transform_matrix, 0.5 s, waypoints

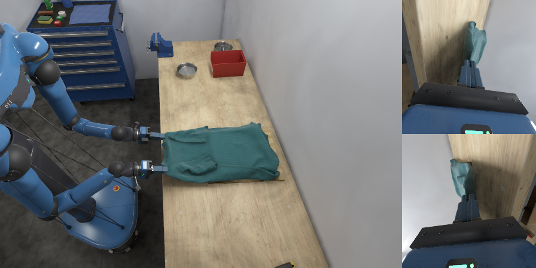R 526 -110 982, 94 3 -34, -34 -1 -94, 4. L 521 92 982, 94 3 -33, 33 1 94, 3. Base. Camera 601 -629 1991, 11 57 -81, 99 -14 3
right matrix: 0.033 -0.336 0.941 0.526 -0.999 -0.011 0.031 -0.110 0.000 -0.942 -0.337 0.982; gripper: 0.004
left matrix: -0.031 0.331 0.943 0.521 1.000 0.011 0.029 0.092 -0.001 0.943 -0.331 0.982; gripper: 0.003
base: 0.000 0.000 0.000

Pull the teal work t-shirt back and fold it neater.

right matrix: 0.028 -0.314 0.949 0.522 -1.000 -0.011 0.026 -0.111 0.002 -0.949 -0.314 0.970; gripper: 0.000
left matrix: -0.032 0.332 0.943 0.517 0.999 0.011 0.030 0.091 0.000 0.943 -0.332 0.970; gripper: 0.000
